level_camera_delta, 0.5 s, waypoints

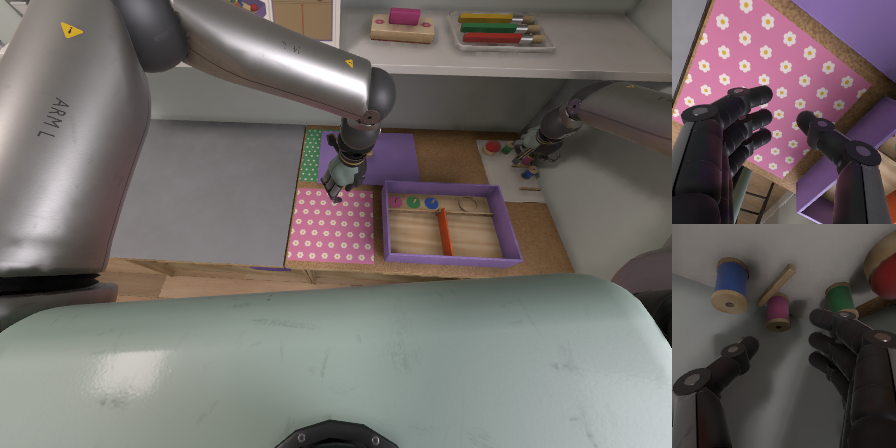R 660 568 547, 48 80 37, -61 0 80, 46, tips 0 -33 145, 23 31 147, 0 31 147, -23 31 146. L 16 528 364, -12 99 9, 89 7 45, 22, tips 0 21 145, 23 -19 146, 0 -19 146, -23 -19 146. Base. Head -4 64. Camera 651, 0 90 44, 100 0 0

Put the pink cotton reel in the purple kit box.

R527536514500500500499t500500500i500499500m500500500r500499500 L500500500t500500500i500501500m500500500r500501500 B500500500
